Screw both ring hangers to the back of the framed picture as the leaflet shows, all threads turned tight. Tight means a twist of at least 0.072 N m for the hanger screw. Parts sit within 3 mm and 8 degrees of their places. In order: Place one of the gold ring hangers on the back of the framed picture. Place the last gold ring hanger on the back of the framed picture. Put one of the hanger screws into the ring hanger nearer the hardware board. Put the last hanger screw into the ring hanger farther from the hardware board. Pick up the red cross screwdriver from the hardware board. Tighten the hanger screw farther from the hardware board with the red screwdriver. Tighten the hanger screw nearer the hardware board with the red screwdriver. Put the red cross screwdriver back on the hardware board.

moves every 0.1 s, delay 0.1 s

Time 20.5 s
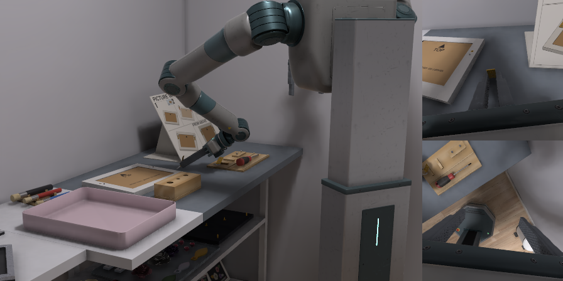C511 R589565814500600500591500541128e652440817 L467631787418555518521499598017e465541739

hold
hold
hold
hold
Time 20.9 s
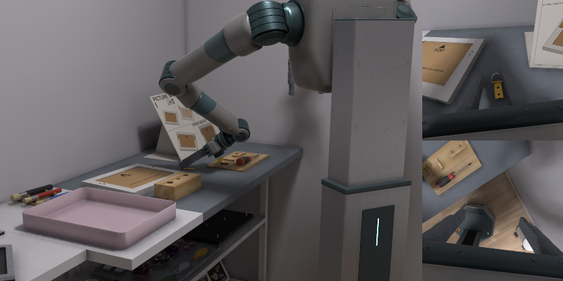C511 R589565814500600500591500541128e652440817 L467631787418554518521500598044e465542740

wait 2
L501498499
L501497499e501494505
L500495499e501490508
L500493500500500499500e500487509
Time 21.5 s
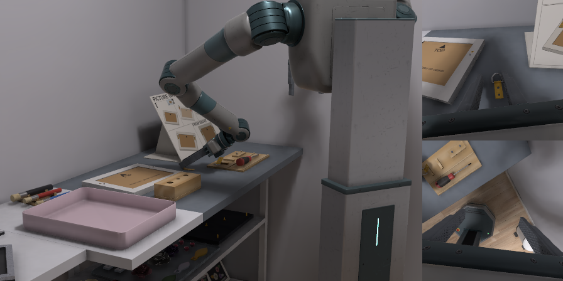C511 R589565814500600500591500541128e652440817 L467630787418554518521500598044e466540741

L500492499499500496500e495484505
L499490500498500493500
L497491499496500487500
L496493500495500481500
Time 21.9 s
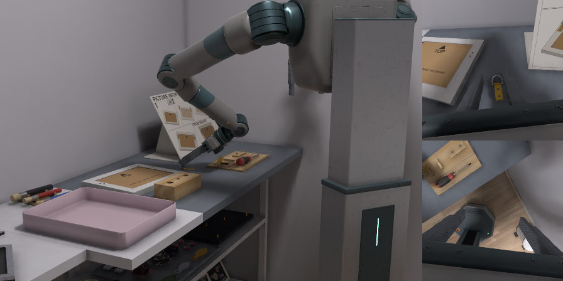C511 R590565814500600500591500542128e652440817 L466628787422560517521500598044e462534741

L496494500494500475500
L497495500494500471500
L497494500494499469500e464475461
L498494500493500468500e468479460
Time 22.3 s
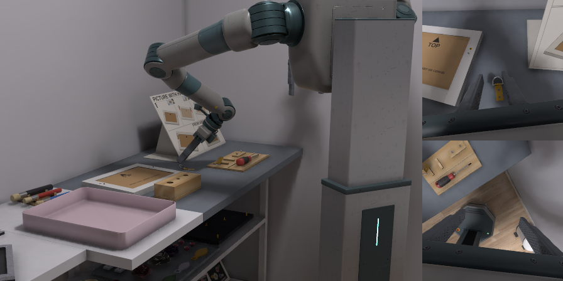C511 R589565814500600500591500541128e652440817 L465626787445583511521501598044e450524731

L498493501493500468500e473481463
L498492501493500468500e479482470
L499492501494500470500
L499494501495500474500
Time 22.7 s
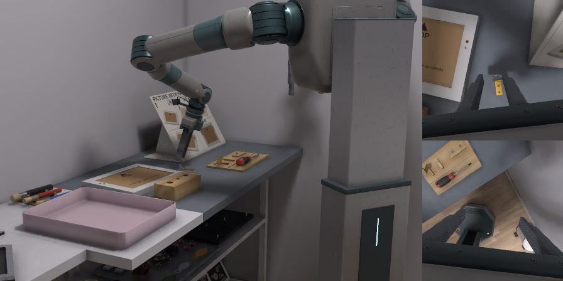C511 R589565814500600500591500541128e652440817 L464625787474597504521501598044e444519721

L500497501497500479500
L500501501498500485500
L501503500499500491500
L501503499
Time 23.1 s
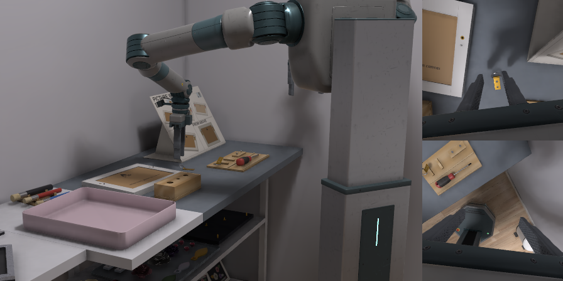C511 R589565814500600500591500541128e652440817 L464624788498600501521500598044e441517716

L501502499
L501501499
hold
hold
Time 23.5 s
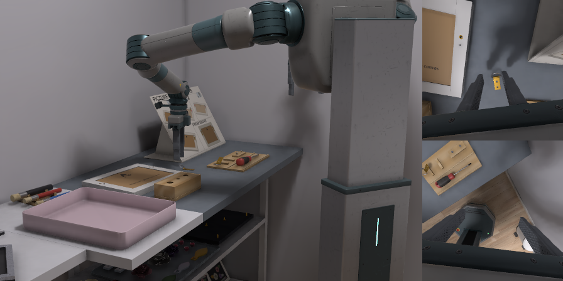C511 R589565814500600500591500542128e652440817 L464625788500600500521500598044e441518715

hold
L502501500
L504503500
L507508501
L508512502500501500500
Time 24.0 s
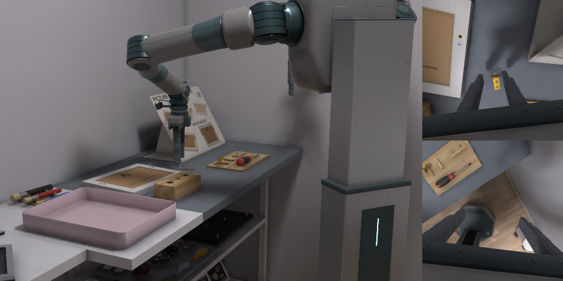C511 R589565814500600500591500542128e652440817 L465627788500600500521500598044e441519716

L508515503
L507515502500501500500
L505515501
L503514500
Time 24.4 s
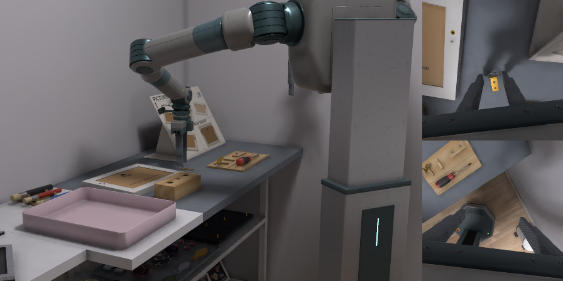C511 R589565814500600500591500541128e652440817 L467632789500600500522500597044e443522718

L502511500
L501507499
L501503499
hold
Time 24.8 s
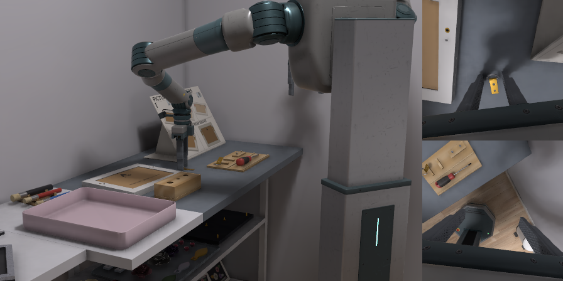C511 R589565814500600500591500542128e652440817 L467636789500600500522500597044e444524719

hold
L501499499500500500460
L501499499500500500460
L501499499500500500470
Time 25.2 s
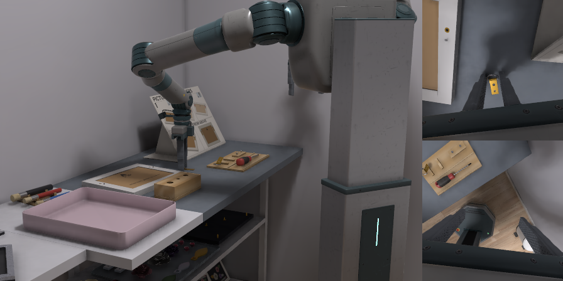C511 R589565814500600500591500541128e652440817 L467636789500600500522500597029e444524719

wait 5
L501497499
L500494499
L500487499
L499481498
L494473494500501500500
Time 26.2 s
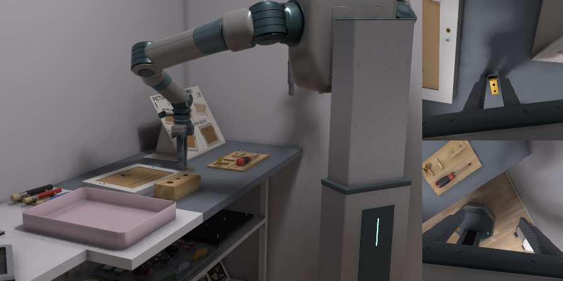C511 R589565814500600500591500541128e652440817 L467634789500600500522500597029e444524718

L487466489500502500500
L477461482500504500500
L469459475500505500500e482472469
L460464468499506500500
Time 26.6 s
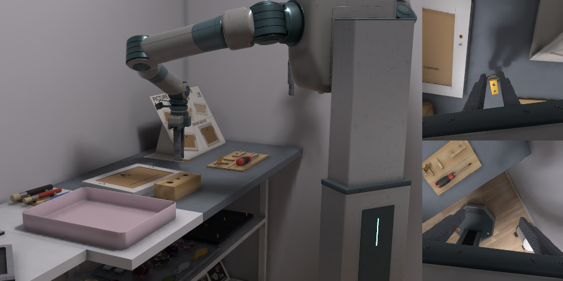C511 R589565814500600500591500542128e652440817 L463624786500600501524499597029e440518713

L454472463499506500500
L448482458499507500500
L444491455500507500500
L442495454500507500500
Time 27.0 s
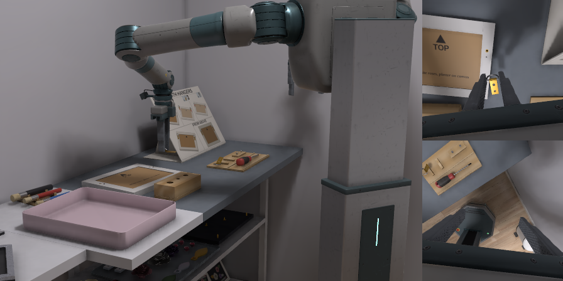C511 R589565814500600500591500541128e652440817 L446614772500600500533500595029e433509694

L441498453500507500500
L441498453500507500500
L440499453500507501500e497493464
L441499453500507501500
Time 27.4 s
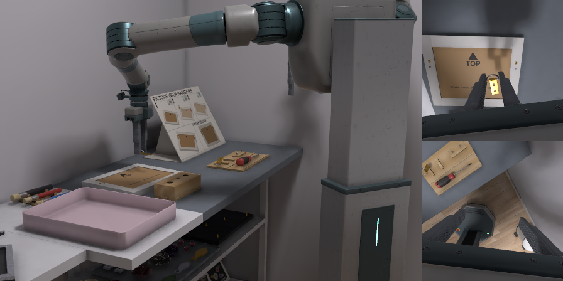C511 R589565814500600500591500541128e652440817 L425613756501600500540499591029e431507678

L441499453500507501500
L442500454500507501500
L443501455500506501500
L450504460500506501500
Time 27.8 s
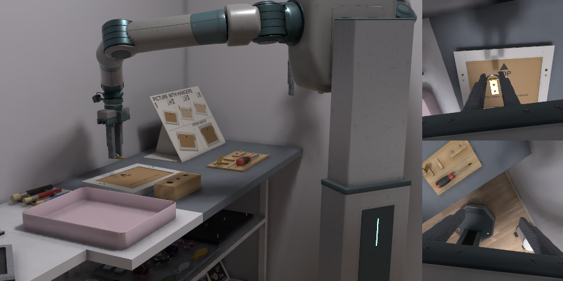C511 R589565814500600500591500541128e652440817 L405614740501600500548499588029e431506668

L459508467499505500500
L471511476499504501500
L482512485
L491510492500501501500
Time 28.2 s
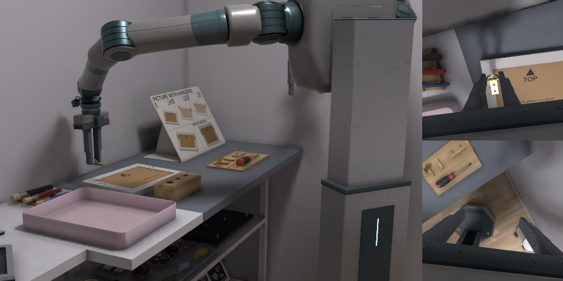C511 R589565814500600500591500541128e652440817 L392616730501600500552500585029e431507667

L497506497
hold
hold
hold
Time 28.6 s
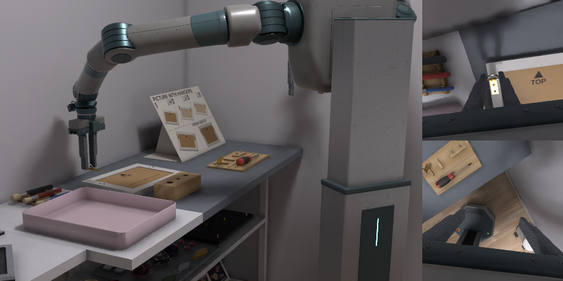C511 R589565814500600500591500541128e652440817 L389619728500600500553500585029e431509667

hold
hold
L502498500
L503498500
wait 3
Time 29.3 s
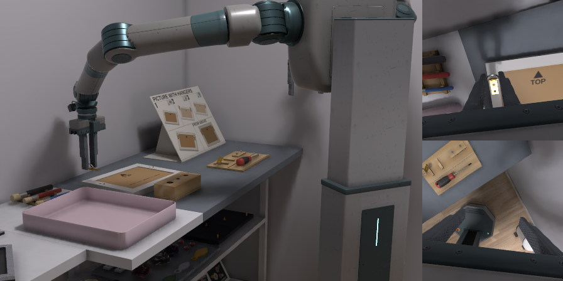C511 R589565814500600500591500541128e652440817 L390619729500600500553500585029e431509667

L503500498
L505503497
L509508494
L512512492501501501500
L513515491
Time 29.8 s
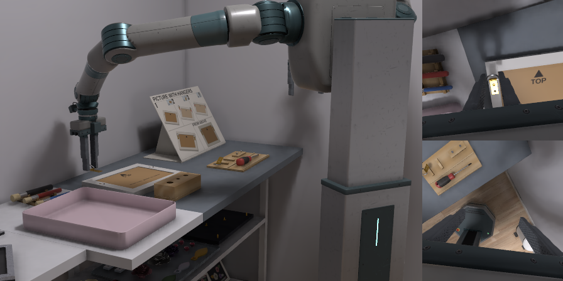C511 R589565814500600500591500541128e652440817 L391621728500600500553500585029e431509667

L513516490
L511514493
L508512495
L505510497e500503506
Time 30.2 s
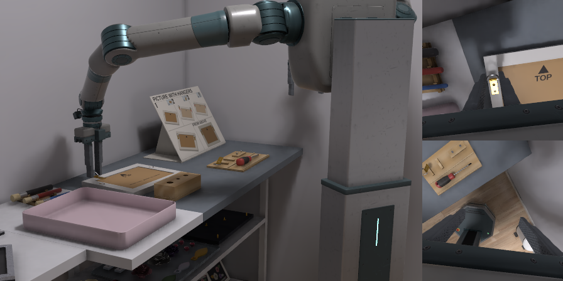C511 R589565814500600500591500542128e652440817 L395626725499600501554500584029e432510664

L503508499e499502510
L501505500e500502507
L501503499
hold
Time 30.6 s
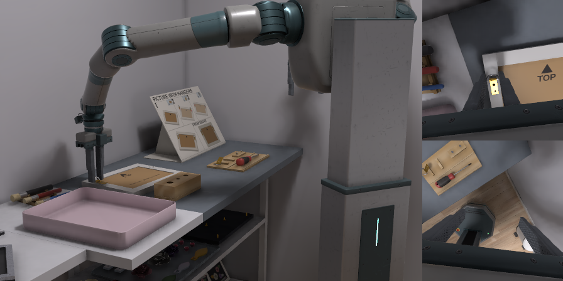C511 R589565814500600500591500541128e652440817 L396630725500600501554500584029e432511666

hold
hold
L502499500500500501512
hold
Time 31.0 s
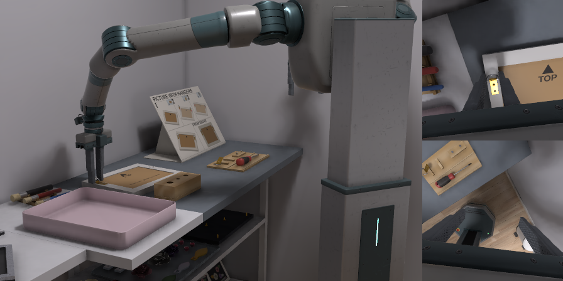C511 R589565814500600500591500541128e653440817 L396631725499600501554500584040e432511666

hold
L501498499500500500500
hold
hold
hold
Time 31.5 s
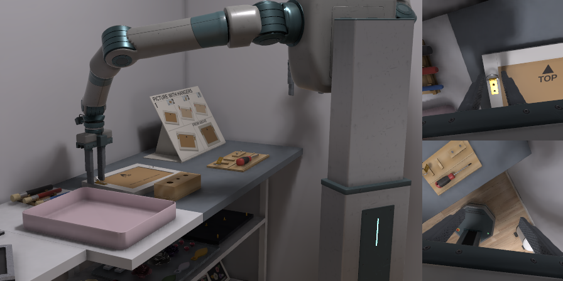C511 R589565814500600500591500541128e652440817 L396631725499600501554500584041e432511666

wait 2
L501497500
L501494500
L502488500
L504481501500499500500
L510473504499495498500
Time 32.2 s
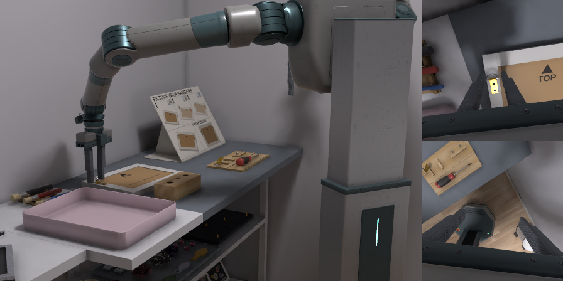C511 R589565814500600500591500541128e652440817 L396629725499600501554500584041e432510664

L518467510498491497500
L530466517498485495500
L541468524497480494490
L551475530497476493500
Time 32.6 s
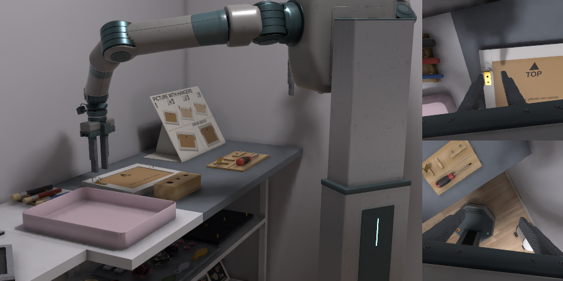C511 R589565814500600500591500541128e652440817 L401620728502600499546500589041e431507663

L558483536497474492500e498498522
L563490539498473491500e498500527
L566495541499472490500
L568497542500472490500
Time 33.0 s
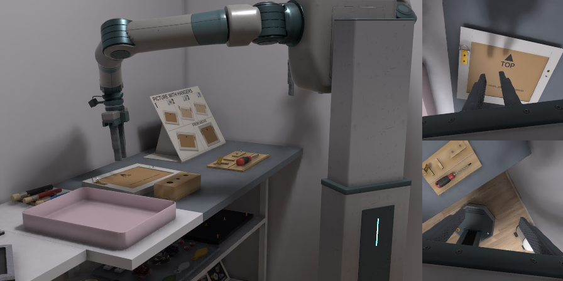C511 R589565814500600500591500541128e653441817 L421613741512599499514500599031e431506670

L568498543500471490500
L568498544501471490500
L568498544502471490500
L568498545503472491500e503509527
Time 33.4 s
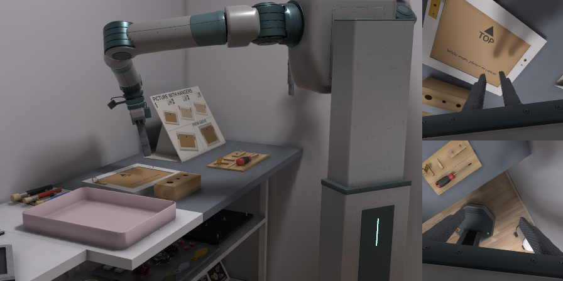C511 R589565814500600500591500541128e653441817 L441613754522598504484500599031e431508676

L568497545503472491500e503506527
L567498545504472491500
L567498545505471491500
L566497545506471492500
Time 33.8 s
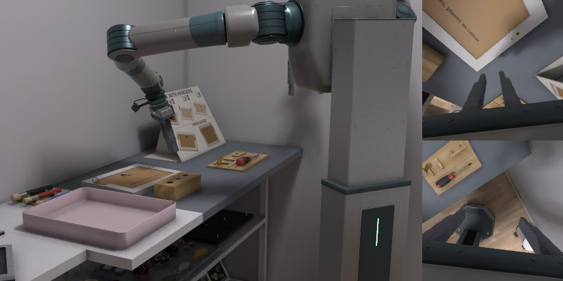C511 R589565814500600500591500542128e652440817 L466613772529594517449500586031e432511687

L565497546506471492500
L563500545507472493500
L560504543507472493500
L554509539507475494500e515530532
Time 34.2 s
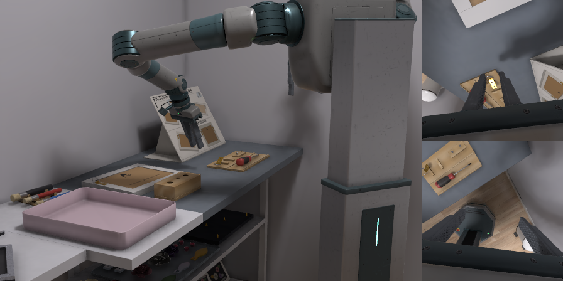C511 R589565814500600500591500541128e652440817 L485613786528591531426500568031e434515695

L545514533506478495500
L533516525505484497500
L522516516504489498500
L511512509
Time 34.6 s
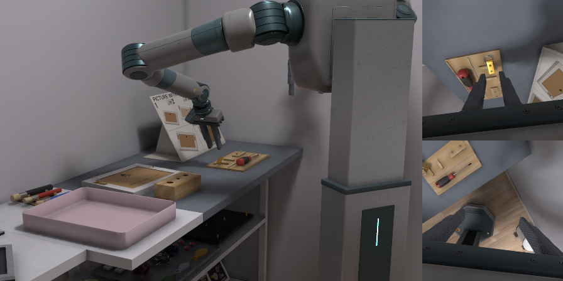C511 R589565814500600500591500541128e652440817 L500617798524587544411501547031e439526705

L505508504501497499500
hold
hold
hold
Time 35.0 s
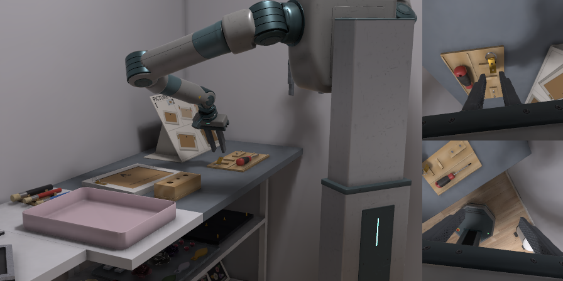C511 R589565814500600500591500542128e652440817 L503621801522586547409501542031e441531706

hold
hold
hold
L500500499
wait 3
L501501499
L501503500
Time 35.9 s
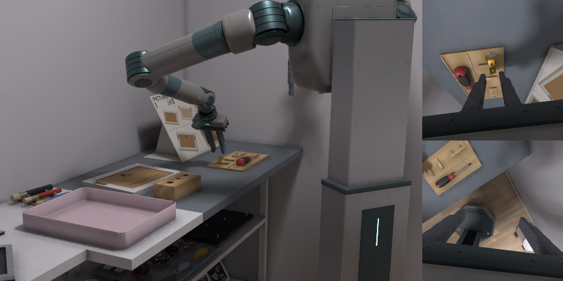C511 R589565814500600500591500541128e652440817 L503621801522586547409501542031e441531706

L502507502501500500500
L503510504
L504513506501499499500
L504514506
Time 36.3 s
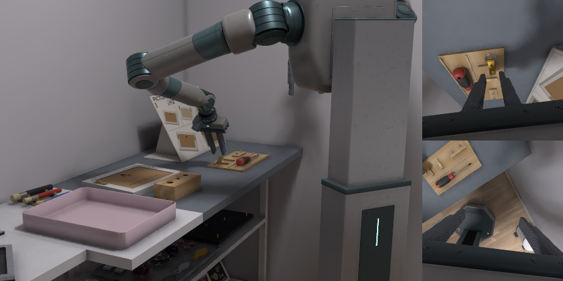C511 R589565814500600500591500541128e652440817 L503624802523585547409501542031e442533707

L504513506501500500500
L503510506501500500500
L503508504
L502505503
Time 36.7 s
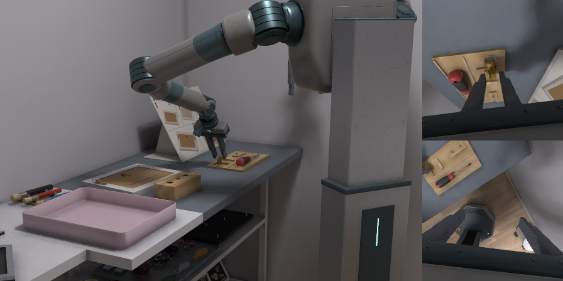C511 R589565814500600500591500541128e652440817 L504628804523585548409501541031e444536709

hold
L501500500
hold
L501499499500500500469
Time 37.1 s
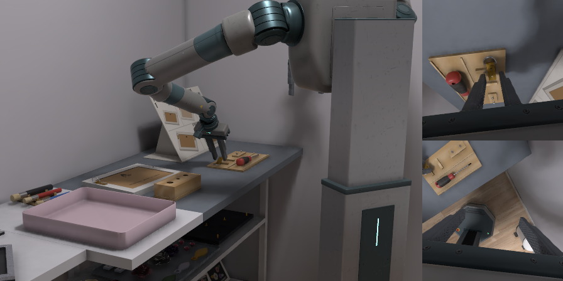C511 R589565814500600500591500542128e652440817 L505629805523585548409501541031e445537709

hold
hold
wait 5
L501497499
L501494499e499495504
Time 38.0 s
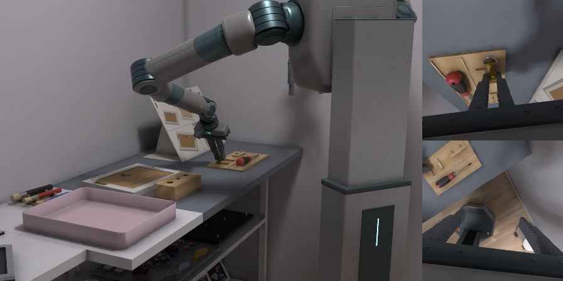C511 R589565814500600500591500541128e652440817 L505629805523585548409501541017e445537709

L500488499e497490504
L499482498500502501500e495485504
L494475495498508502500e491474504
L487470493496515503500
